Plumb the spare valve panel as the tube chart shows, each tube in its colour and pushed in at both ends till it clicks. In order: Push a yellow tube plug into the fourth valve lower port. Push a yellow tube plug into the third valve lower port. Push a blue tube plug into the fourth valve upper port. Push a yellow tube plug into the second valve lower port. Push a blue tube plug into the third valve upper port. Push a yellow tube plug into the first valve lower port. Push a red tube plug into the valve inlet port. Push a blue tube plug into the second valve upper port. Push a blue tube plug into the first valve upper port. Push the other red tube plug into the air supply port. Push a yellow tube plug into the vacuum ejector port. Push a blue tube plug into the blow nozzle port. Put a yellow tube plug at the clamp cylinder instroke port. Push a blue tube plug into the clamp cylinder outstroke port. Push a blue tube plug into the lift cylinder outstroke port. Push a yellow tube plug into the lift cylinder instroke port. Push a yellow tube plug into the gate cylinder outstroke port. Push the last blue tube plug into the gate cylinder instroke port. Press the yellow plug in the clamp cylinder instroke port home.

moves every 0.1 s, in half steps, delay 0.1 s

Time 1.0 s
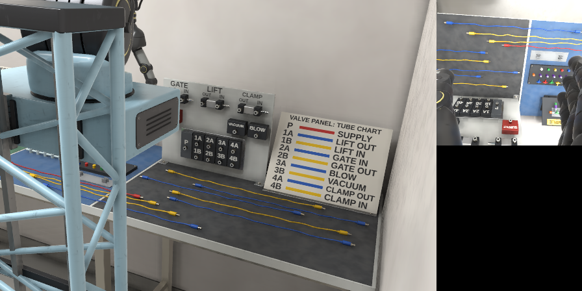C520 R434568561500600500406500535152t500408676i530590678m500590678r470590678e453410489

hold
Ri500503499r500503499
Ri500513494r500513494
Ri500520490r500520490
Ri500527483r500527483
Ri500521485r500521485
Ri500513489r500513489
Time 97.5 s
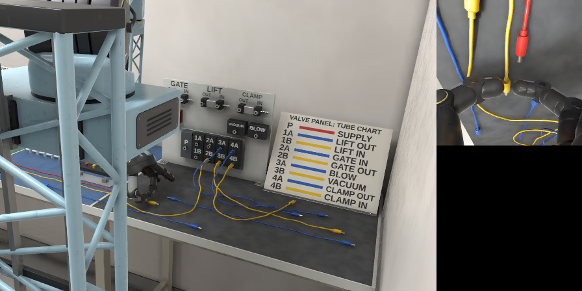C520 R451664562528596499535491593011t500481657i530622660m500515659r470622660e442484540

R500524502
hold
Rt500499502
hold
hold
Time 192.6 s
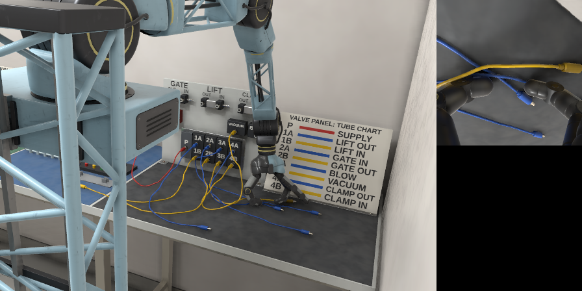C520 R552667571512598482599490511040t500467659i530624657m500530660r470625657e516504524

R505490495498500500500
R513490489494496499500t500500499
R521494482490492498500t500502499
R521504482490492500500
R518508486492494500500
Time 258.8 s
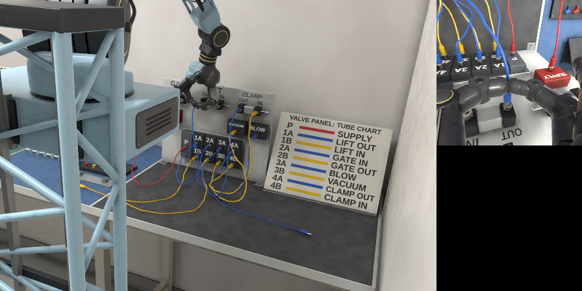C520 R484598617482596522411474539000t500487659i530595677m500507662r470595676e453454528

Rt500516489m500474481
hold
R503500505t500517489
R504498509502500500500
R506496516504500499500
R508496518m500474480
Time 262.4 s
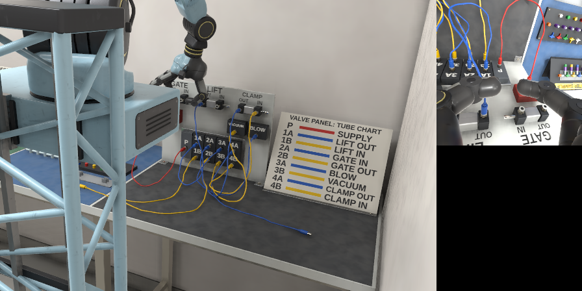C520 R470592604482596522405477519020t500477658i530625657m500520660r470625657e448440519

R394572460503470495500
R394572460503470497500
R396572462503470497500
R396572462503470497500
R394572460505470495500e495534521
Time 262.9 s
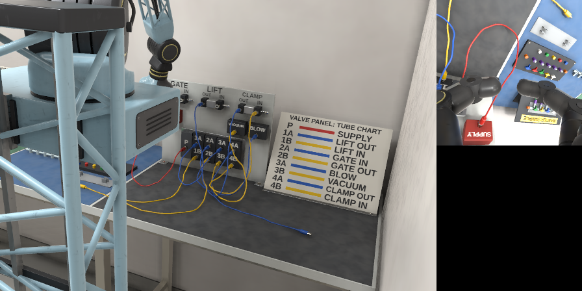C520 R443611594481596519402482493020t500477658i530625657m500520660r470625657e442445523

R394570462505470495500e499538522
R396572462505470497500e500544525
R396572462505470497500e499552529
R396574462505470497500
R400574463506470499500
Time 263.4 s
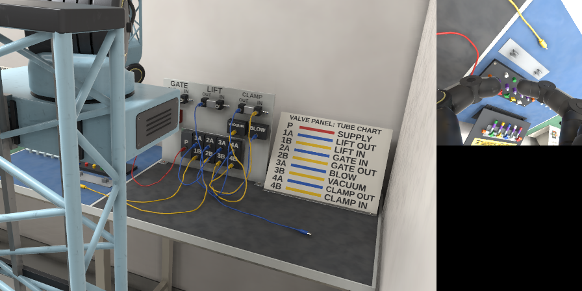C520 R416629584480596517407486466020t500477658i530625657m500520660r470625657e439456529

R413584469506470499500
R432590475506470499500
R457580483504476499500
R481560493504484501500
R498532500502492500500
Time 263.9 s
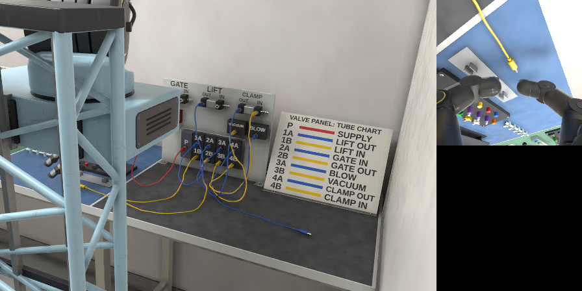C520 R396651577477596516419490443020t500477658i530625657m500520660r470625657e439475537

hold
R500500500
hold
R502502500500498500500t500502500m500499500
R502510500500486500500t500501499i500499501m500498499r500500501
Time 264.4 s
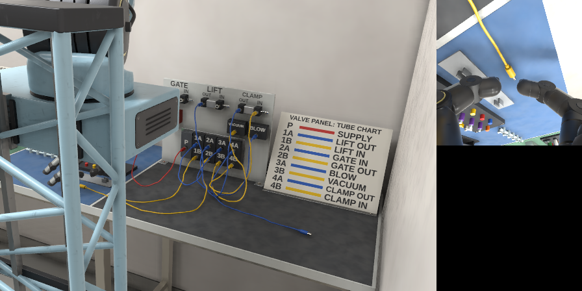C520 R395655577477596516421491440020t500477658i530625657m500520660r470625657e441479539

R500520500500472500500t500505497i500496504m500491496r500495504
R500530502502456500500t500500499i500499500m500499500r500499501
R500536502502448500500t500504499i500498501m500495498r500499501
R501542502500454500500t500499501i500502498m500503502r500505495
R498542500500466500500t500501500i500501499m500498500r500503497
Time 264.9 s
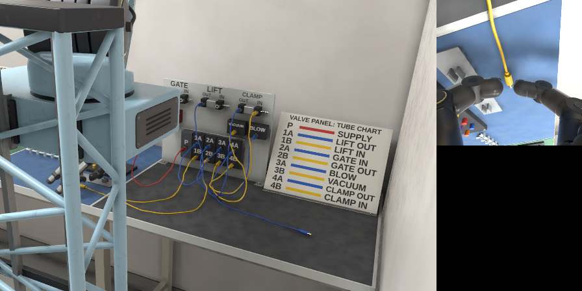C520 R395660577473596509440491420012t500480656i530622659m500516658r470621661e439485540

R498536500500482500500t500499501i500502498m500503502r500504496
R500526500i500501499r500503497
R502512500
R500506498
Rt500499502r500503497
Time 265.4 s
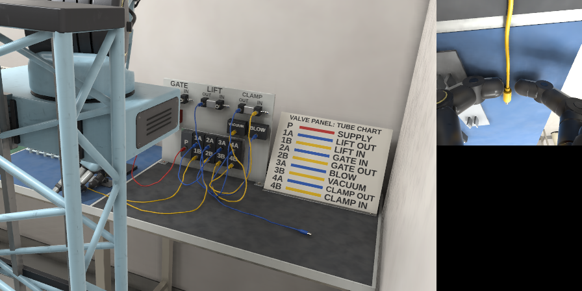C520 R395668577472596505454491412013t500481656i530624657m500517660r470620661e437492541

Rr500503497
Rt500500502m500499500r500506495
Rt500503502m500495500
hold
Rt500503501m500495500
R499504496t500503501m500495500
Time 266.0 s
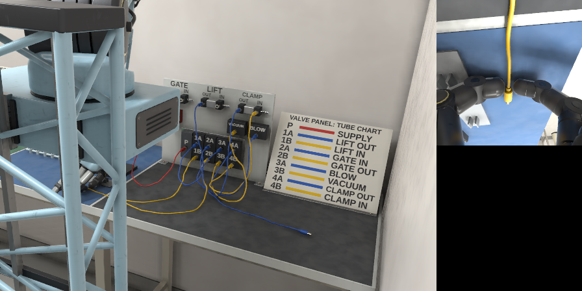C520 R395668578472596505454492412008t500483657i530625657m500514660r470623658e437492541

Rt500503501m500495500
Rt500503501m500495500
Rt500503501m500495500
Rt500504501m500495500
Rt500499500m500499499
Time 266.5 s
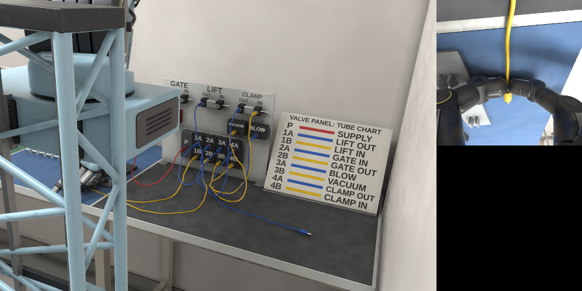C520 R396668578472596505454491412000t500486657i530625657m500508660r470624658e437492541

Rt500505497i500497503m500490494r500499501
Rt500511493i500495504m500481487r500495504
Rt500515492i500493506m500476483r500491507
Ri500492506r500492506
Ri500492506r500492506
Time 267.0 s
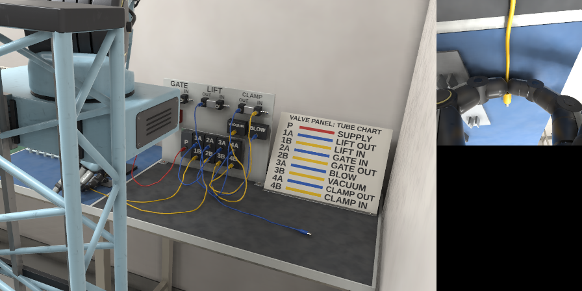C520 R395668578472596505454491412000t500486657i530620660m500506660r470619662e437492541

R499496496i500492506r500492505
R499488496t500515491i500492505r500492505
R499474498t500514492i500492505m500478485r500492505
R500460498t500511494i500492505m500483489r500492505
R500448500t500507497i500492505m500488493r500492505
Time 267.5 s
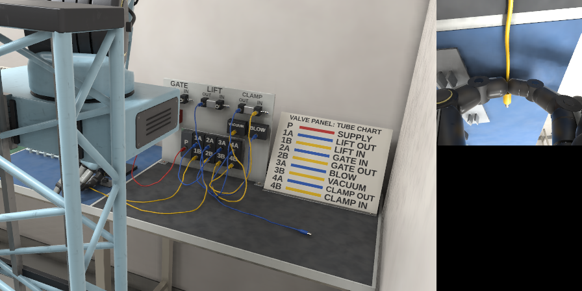C520 R395665577472596505454491412000t500487658i530608669m500506660r470607670e437490541

R500446500i500492504r500492504
R500464500t500508496i500492504
R500486498i500493503m500487492
Ri500496502r500497501
hold
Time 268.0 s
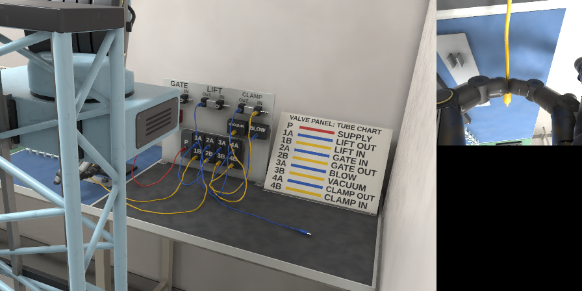C520 R395656577472596505454491412000t500486658i530596676m500507661r470596676e436481538

R504498501500502500500
R520488503500508500500
R539474508498516500500
R569456513498528500500
R591444514499540498500t500509495m500486491
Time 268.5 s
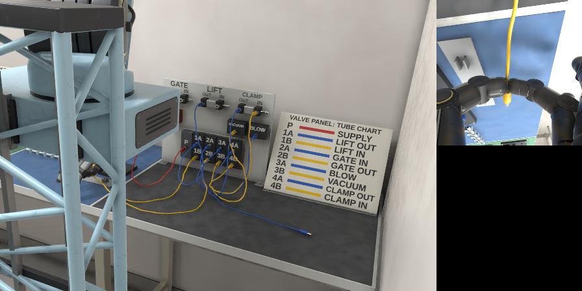C520 R399653578472596506449491415000t500486658i530594677m500507661r470594676e438478538

R605436517499546498500t500510494m500483489
R607434518497546497500t500512493m500481487
R606434520497546497500t500513492m500479485e525436473
R604434519497546497500t500514491m500477484e515436471
R608434520497546497500t500516490m500475482e503442472
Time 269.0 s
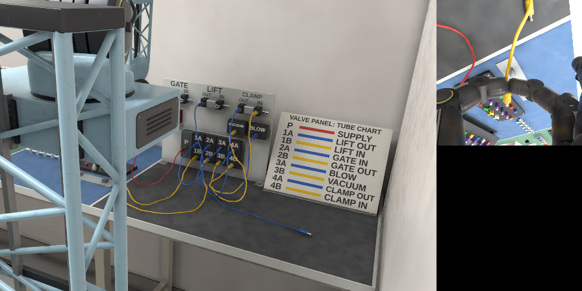C520 R424638582478597514420491440000t500487658i530594677m500506661r470594676e449462533

R609432518496546499500e490448473
R606434520494546499500e482452473
R606434520495548497500m500475481e475458475
R608434520497548497500e470464478
R606434520496546499500e470470480
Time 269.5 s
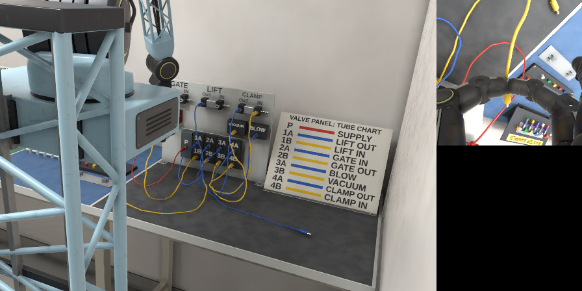C520 R452621587486597518403490478000t500487658i530594677m500506661r470594676e449449526

R608434520496546499500e473478485
R608434520494546499500e476484488
R608434522494546499500
R603442525496544499500
R588458538498534500500
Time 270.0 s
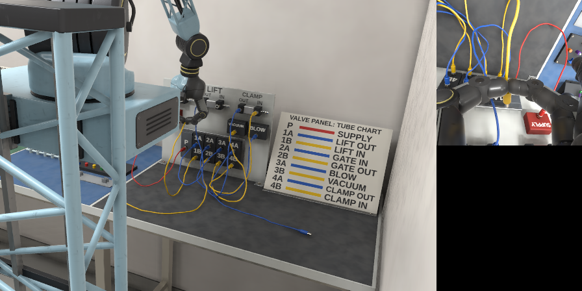C520 R479604592494598519402490520000t500487658i530594677m500506661r470594676e444444522

R571480548498524500500
R549498553498512500500
R529506548t500515490m500477483
R514506528500502498500t500516489m500475481
Rt500513492i500499500m500479486r500499500
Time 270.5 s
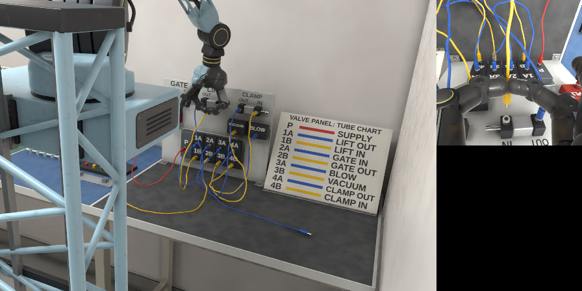C520 R496598604497598518408491538000t500487658i530594677m500506661r470594676e444451526

Rt500510494i500497501m500484490r500496501
Rt500508495i500498501m500486491r500498501
Ri500501500m500486491r500501500
hold
hold
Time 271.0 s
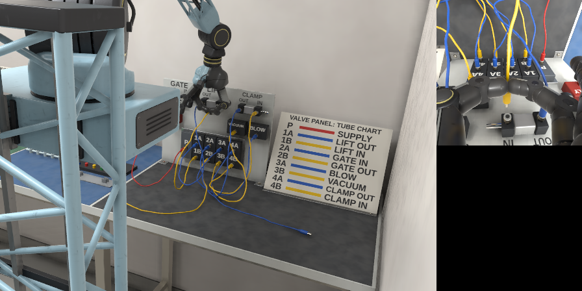C520 R496599605498598518408491539000t500487659i530592677m500506662r470592677e444452527

R502496507498498501500r500501500
R506490518495498503500
R509490523493498502500
R509494521i500501499e508516508
R506498518
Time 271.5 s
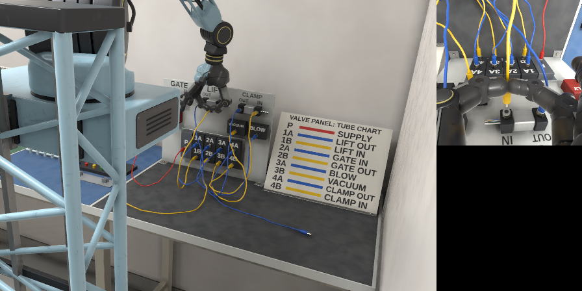C520 R497597608497599515408491538000t500487659i530594677m500506662r470594677e444454528

R507502514
R505502512
R504502509
R502498507
R503498505
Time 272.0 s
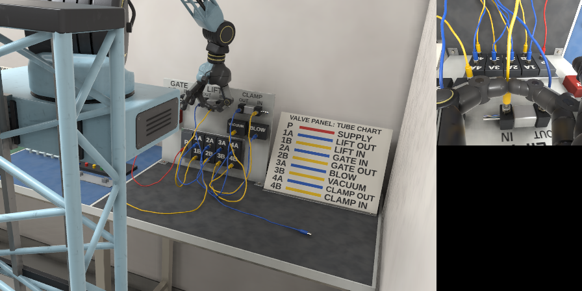C520 R498598611497599514408491538000t500487659i530595676m500506662r470594677e445457530

R503498505t500510494m500484489r500500499
Rt500511493m500482488
Rt500513492m500479486
Rt500514491m500477484r500501500
Rt500516489m500475481
